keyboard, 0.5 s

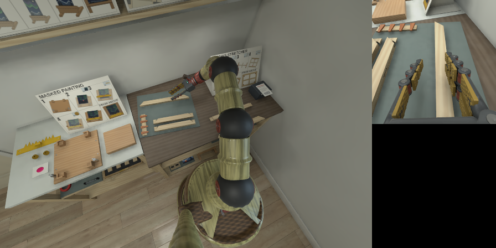R -98 826 683, -82 54 -20, -23 1 97, 47. Base. Camera 913, 0 88 47, 100 0 0

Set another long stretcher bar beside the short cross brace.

> a20 f21 w7 e1
